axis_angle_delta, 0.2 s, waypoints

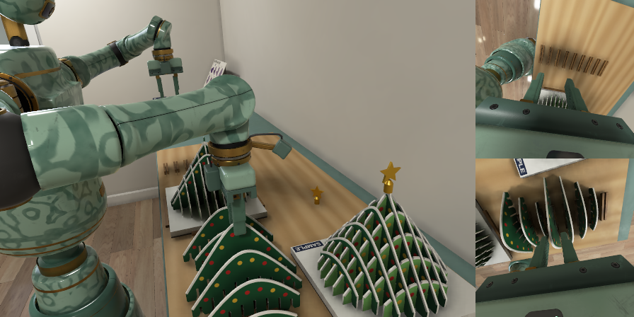R 442 -386 158, 0 0 -100, 0 -100 0, 24. L 380 280 277, 0 0 -100, 100 0 0, 40. Base. Camera 347 -852 472, 20 90 -38, 97 -25 -8

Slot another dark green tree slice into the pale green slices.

right position: 0.0 0.0 0.0; rotation: 0.15 0.98 -0.13 0.2; gripper: 0.0
left position: 0.0 0.0 0.0; rotation: -0.43 -0.74 -0.52 0.2
base: 0.0 0.0 0.0
